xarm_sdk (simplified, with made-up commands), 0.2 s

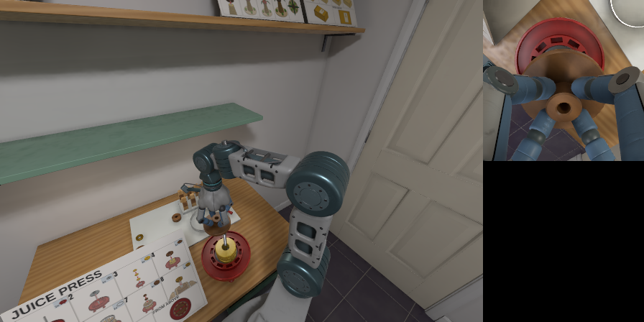R 408 -38 255, 0 1 -100, 8 -100 -1, 30, tips 0 -24 156, 25 0 156, 0 25 157, -25 0 156. Base. Camera 14 114 782, 69 -46 -55, -55 -83 0
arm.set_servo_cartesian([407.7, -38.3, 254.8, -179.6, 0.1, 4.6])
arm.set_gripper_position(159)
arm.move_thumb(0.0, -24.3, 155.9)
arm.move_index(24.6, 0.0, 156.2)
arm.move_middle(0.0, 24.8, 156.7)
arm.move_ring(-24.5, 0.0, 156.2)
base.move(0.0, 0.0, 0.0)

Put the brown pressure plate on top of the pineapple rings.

arm.set_servo_cartesian([384.5, -51.8, 251.8, -179.9, -0.2, 5.6])
arm.set_gripper_position(82)
arm.move_thumb(0.0, -12.2, 150.8)
arm.move_index(5.8, 0.0, 146.5)
arm.move_middle(0.0, 4.1, 145.9)
arm.move_ring(-5.7, 0.0, 146.5)
base.move(0.1, 0.0, 0.0)
